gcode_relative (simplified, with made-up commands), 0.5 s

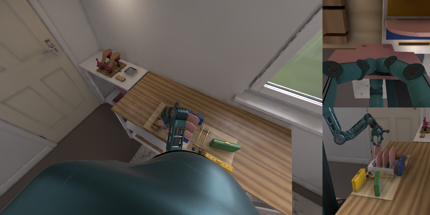R 413 144 931, -1 1 -100, -57 -82 0, 0, tips 0 -7 149, 4 2 151, -12 7 151. Base. Camera 93 32 1620, 50 26 -83, 45 -89 0

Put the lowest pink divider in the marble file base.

G91 G1 X-25.4 Y-74.2 Z0.0 A0.2 B0.3 C0.0 S28.2
